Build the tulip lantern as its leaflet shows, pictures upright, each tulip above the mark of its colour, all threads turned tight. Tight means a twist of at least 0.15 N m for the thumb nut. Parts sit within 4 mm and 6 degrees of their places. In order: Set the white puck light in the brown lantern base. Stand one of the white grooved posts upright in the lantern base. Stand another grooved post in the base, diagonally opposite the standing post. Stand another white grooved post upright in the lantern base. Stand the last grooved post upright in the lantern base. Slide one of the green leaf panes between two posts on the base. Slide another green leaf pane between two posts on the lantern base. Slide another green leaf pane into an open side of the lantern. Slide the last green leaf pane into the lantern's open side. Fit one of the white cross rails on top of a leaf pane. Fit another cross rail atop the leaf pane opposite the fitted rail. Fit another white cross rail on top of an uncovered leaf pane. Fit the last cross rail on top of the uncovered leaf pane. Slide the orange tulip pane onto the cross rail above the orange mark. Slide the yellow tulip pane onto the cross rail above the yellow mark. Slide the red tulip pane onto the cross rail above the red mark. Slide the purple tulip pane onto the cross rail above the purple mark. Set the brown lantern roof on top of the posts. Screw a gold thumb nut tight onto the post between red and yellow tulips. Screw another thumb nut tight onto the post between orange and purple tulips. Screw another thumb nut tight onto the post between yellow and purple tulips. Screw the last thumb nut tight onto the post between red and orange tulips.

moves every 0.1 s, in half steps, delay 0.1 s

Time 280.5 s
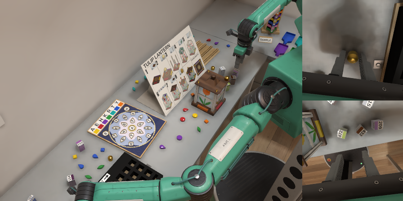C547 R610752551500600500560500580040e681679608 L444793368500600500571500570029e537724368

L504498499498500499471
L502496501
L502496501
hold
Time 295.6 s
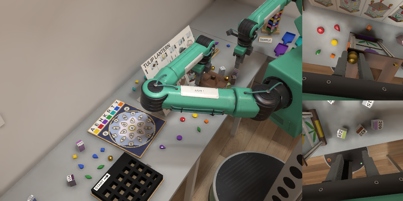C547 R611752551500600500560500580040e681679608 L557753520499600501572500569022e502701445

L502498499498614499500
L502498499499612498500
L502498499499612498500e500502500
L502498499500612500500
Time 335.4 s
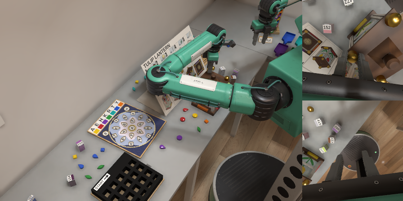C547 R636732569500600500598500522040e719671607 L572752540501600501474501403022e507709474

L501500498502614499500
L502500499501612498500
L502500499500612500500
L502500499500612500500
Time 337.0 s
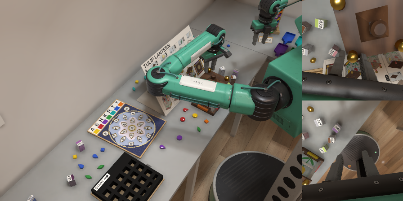C547 R636732569500600500598500522040e719671607 L572752540501600501425502434031e507710474

L502500499500388500500
L502498499500386500500
L502498499502388501500
L501498498502388501500
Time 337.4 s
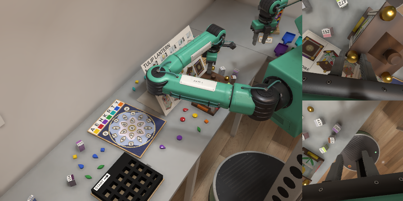C547 R636732569500600500598500522040e719671607 L573752540501600501500501400031e507708474

L501498498500388500500e500492500
L501498498500388500500
L501498498500388500500
L501500498500386500500
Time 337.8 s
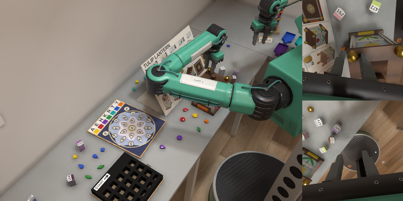C547 R636732569500600500598500522040e719670607 L572752540500600501575501434031e507707474

L501500498500388500500e500492500
L501498498500388500500
L501496498500388500500
L502498499499388502500
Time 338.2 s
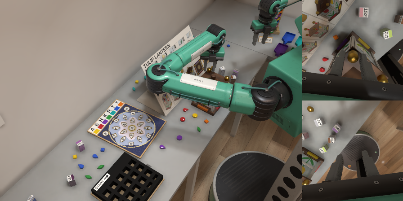C547 R636732569500600500598500522040e719671607 L572752540500600501599500513031e507706474

L502500499499388502500
L501498498500388500500e499490498
L501498498502388501500
L501498498502388501500
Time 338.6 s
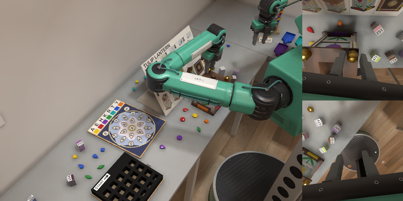C547 R635732569500600500598500522040e719670607 L572752540500600500556500583031e507704474

L501500498500388500500
L501498498500390500500e499492498
L502498499500402500500
L502498499500418500500
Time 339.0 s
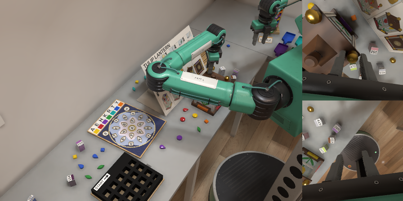C547 R636732569500600500598500522040e719670607 L572752540501600500478500598031e507703474

L501498498500452500500
L501498498
hold
hold
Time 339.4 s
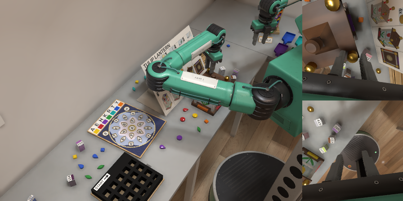C547 R636732569500600500598500522040e719670607 L572752540501600500458500591031e507702474

L501498498500534500469
L501498498500570500500
L501500498500592500500
L501500498500604500500e501502502
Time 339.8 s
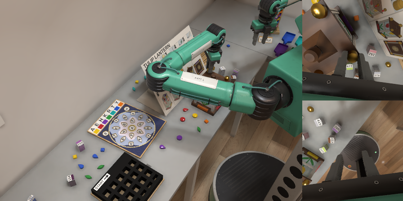C547 R636732569500600500598500522040e719670607 L572752540501600500501500600022e507704474

L501500498500610500500
L501500498500612500500
L501500498500612500500
L501500498500612500500
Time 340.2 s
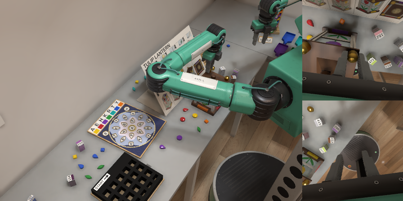C547 R636732569500600500598500522040e719671607 L572752540500600500575500566022e507705474

L502500499502614501500e501506502
L501500498502614501500
L501500498500612500500
L501500498500612500500
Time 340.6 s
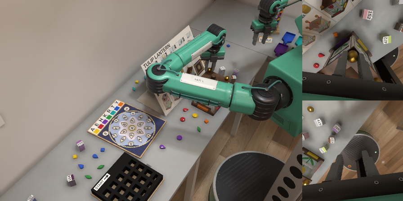C547 R636732569500600500598500522040e719670607 L572752540500600501599500487022e507706474

L501500498500612500500e500504500
L501500498500612500500
L501500498502614501500
L501500498502612501500
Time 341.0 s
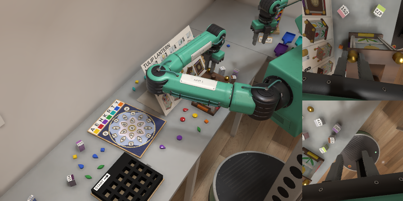C547 R636732569500600500598500522040e719670607 L572752540501600501555501417022e507707474

L502500501500612500500
L502500501500612500500e501502504
L502500501502612501500
L502500499502612501500
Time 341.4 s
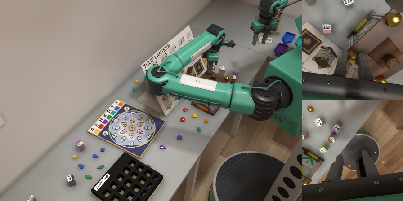C547 R636732569500600500598500522040e719671607 L572752540501600501474501403022e507708474

L502500501500612500500
L502500501500614500500
L502500499501614498500e500502500
L502500499501612498500
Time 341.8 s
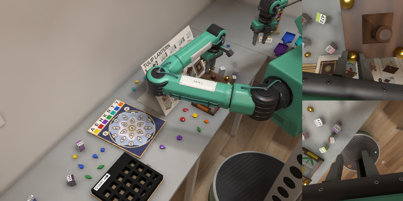C547 R635732569500600500598500522040e719671607 L572752540501600501410501456022e507709474

L502500499501612498500
L502500501500610500500
L502500501500598500500
L502500499501576498510
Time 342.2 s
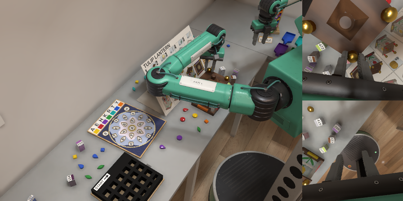C547 R636732569500600500598500522040e719671607 L572752540501600500406501534022e507711475

L502500499501514498509e499498498
L502498499500450500500
L501496498500412500500
L501498498500396500500
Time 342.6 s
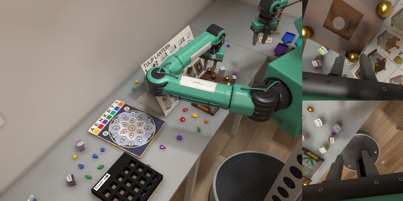C547 R636732569500600500598500522040e719671607 L573752540501600500401501512031e507710474

L501500498500388500500
L502500501500388500500
L501498498500388500500e501490498
L501498498500388500500
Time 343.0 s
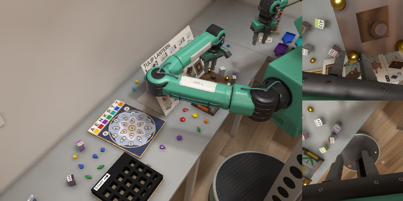C547 R636732569500600500598500522040e719671607 L572753540501600501425502434031e507709474

L501498498502388501500
L502500499500388500500
L502498499500388500500
L501498498500388500500e499494502
